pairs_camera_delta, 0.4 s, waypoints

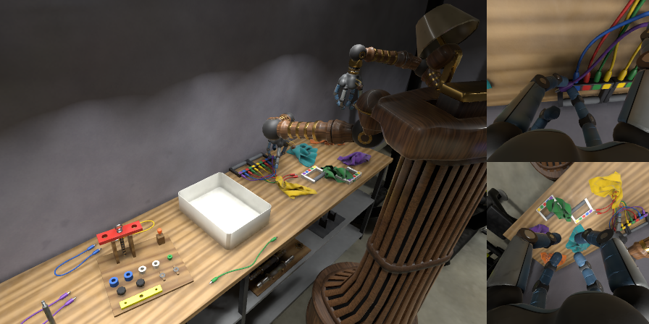R 560 -313 1800, -5 84 54, -79 -37 49, 44, tips 0 -32 178, 31 0 179, 0 31 178, -32 0 179. L 194 -36 2135, -26 80 54, 1 56 -83, 163, tips 0 148 155, 14 2 179, 0 -34 132, -14 -4 182. Base. Camera 1170, 5 -84 -54

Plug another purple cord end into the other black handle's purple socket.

R: position x=+0 y=+0 z=+0 rotation rx=+0.0 ry=+0.4 rz=+0.4 grip=+1 thumb thumb_x=+0 thumb_y=+0 thumb_z=+0 index index_x=+0 index_y=+0 index_z=+0 middle middle_x=+0 middle_y=+0 middle_z=+0 ring ring_x=+0 ring_y=+0 ring_z=+0 | L: position x=+10 y=+5 z=-7 rotation rx=+1.3 ry=-14.2 rz=-10.6 grip=+1 thumb thumb_x=+0 thumb_y=+0 thumb_z=+0 index index_x=-11 index_y=-2 index_z=-6 middle middle_x=+0 middle_y=+0 middle_z=+0 ring ring_x=+14 ring_y=+1 ring_z=-7 | base forward=+0 left=+0 turn_left=+0.0
